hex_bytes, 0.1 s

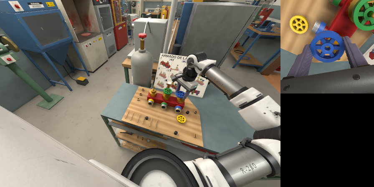R 256 426 405, 0 100 -1, -42 1 91, 56. Base. Camera 599, 0 72 69, 100 0 0

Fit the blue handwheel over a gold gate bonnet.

76881A7E67FB80A62287B800800800
